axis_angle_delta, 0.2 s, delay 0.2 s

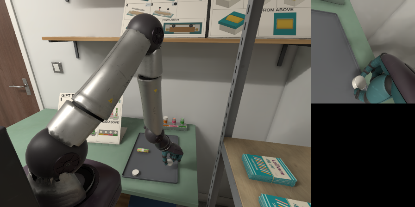R 425 -203 57, 0 7 -100, 72 -69 -5, 15, tips 15 26 124, 15 68 126, 7 44 66, -10 41 59, -21 41 53. Base. Camera -158 -270 612, 89 21 -40, 23 -97 1

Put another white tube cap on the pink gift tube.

position: 13.2 0.9 2.2; rotation: 0.82 0.10 0.56 12.9; gripper: 0.1; thumb: 0.0 0.6 -0.1; index: 0.1 -0.7 -0.1; middle: 0.0 0.0 0.0; ring: 0.0 0.0 0.1; little: 0.0 0.0 0.0
base: 0.0 0.0 0.0
